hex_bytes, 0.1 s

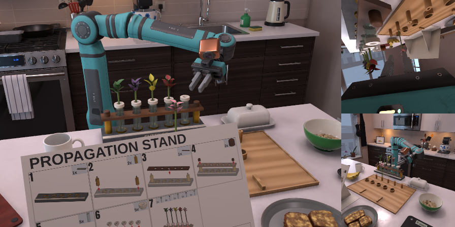R 85 407 1089, -49 43 -76, 84 1 -54, 24. Camera 582, 0 42 91, 100 1 0

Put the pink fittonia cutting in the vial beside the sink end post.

80583A93985A7FE829C8A
